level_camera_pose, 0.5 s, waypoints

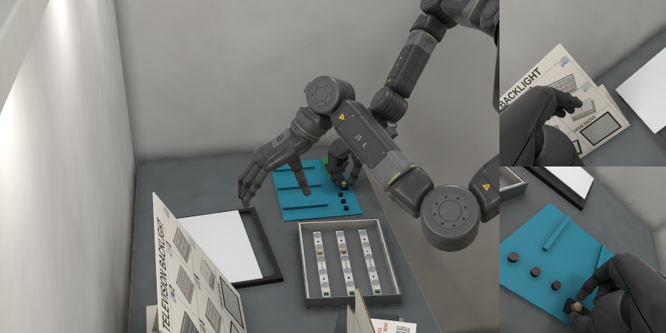R 186 1002 1836, -5 100 0, -99 -5 -10, 8, tips 15 30 124, 15 63 126, 7 44 74, -10 40 66, -22 40 59. L 11 773 1382, 0 100 0, 100 0 9, 96, tips 15 12 123, 21 -106 124, 4 -106 125, -13 -107 122, -28 -104 102. Base. Camera 1827, -2 46 89, 100 5 0
R546750709495600500401495490008t500500500i500500500m500500500r500500500l500500500 L503693595500600500600500509096t500500500i500500500m500500500r500500500l500500500 B500500500

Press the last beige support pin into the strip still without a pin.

R546750709496600499401496490001t500505500i501495500m500500501
